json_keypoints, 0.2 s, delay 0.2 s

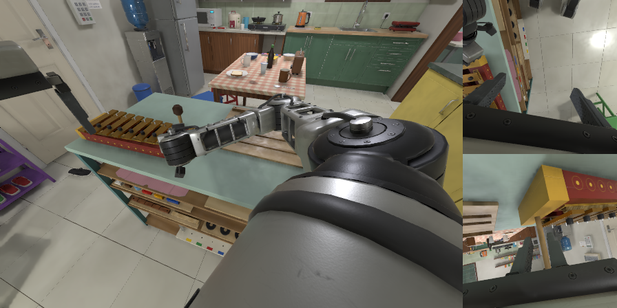R 484 -286 107, 72 -51 -47, 58 82 0, 25. L 428 -21 275, 0 0 -100, 0 100 0, 110. Base. Head -51 44. Camera 92 -63 429, 45 -55 -70, -77 -63 0
{"right": {"points": [397.3, -225.6, 163.2, 471.0, -304.6, 106.5, 496.7, -268.1, 106.6]}, "left": {"points": [427.9, -20.5, 394.6, 427.8, 44.4, 274.6, 428.0, -85.6, 274.6]}, "base": [0.0, 0.0, 0.000], "head": [-0.885, 0.775]}

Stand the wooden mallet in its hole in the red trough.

{"right": {"points": [366.4, -203.7, 227.2, 416.6, -300.6, 155.9, 475.0, -217.4, 156.5]}, "left": {"points": [427.7, -20.7, 394.6, 427.7, 44.2, 274.6, 427.9, -85.8, 274.6]}}
